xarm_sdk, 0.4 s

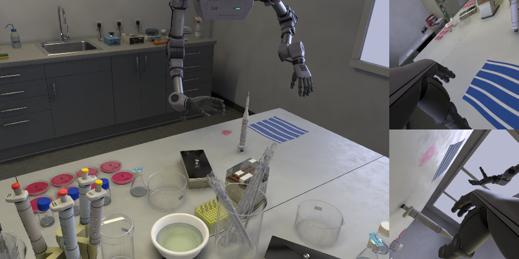R 365 -105 144, 94 34 0, -34 94 0, 72, tips 15 3 125, 24 90 125, 5 90 125, -15 91 122, -37 90 108. L 250 374 203, 0 0 -100, -100 0 0, 96, tips 15 12 123, 26 -105 124, 5 -106 125, -16 -106 122, -40 -102 103. Base. Camera 1818 -545 802, -87 21 -44, 21 98 4
right.set_servo_cartesian([364.5, -104.7, 144.2, -120.0, 89.9, -100.3])
right.set_gripper_position(639)
right.move_thumb(14.9, 3.3, 124.5)
right.move_index(24.5, 90.5, 125.4)
right.move_middle(5.0, 90.4, 125.3)
right.move_ring(-14.7, 90.7, 121.8)
right.move_little(-37.2, 90.5, 108.4)
left.set_servo_cartesian([250.2, 374.1, 203.2, -179.9, -0.1, -90.1])
left.set_gripper_position(850)
left.move_thumb(15.0, 12.0, 123.1)
left.move_index(25.9, -105.4, 124.4)
left.move_middle(5.0, -106.2, 125.3)
left.move_ring(-16.1, -106.3, 121.7)
left.move_little(-39.7, -102.0, 103.2)
base.move(0.0, 0.0, 0.0)

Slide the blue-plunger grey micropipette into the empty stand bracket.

right.set_servo_cartesian([363.9, -105.1, 144.1, -144.7, 89.8, -124.9])
right.set_gripper_position(640)
right.move_thumb(15.0, 3.0, 124.6)
right.move_index(24.4, 90.4, 125.4)
right.move_middle(5.0, 91.0, 125.4)
right.move_ring(-15.0, 90.5, 121.8)
right.move_little(-37.7, 90.9, 108.6)
left.set_servo_cartesian([249.7, 373.9, 203.0, -180.0, 0.0, -90.1])
base.move(18.2, -40.7, 9.4)
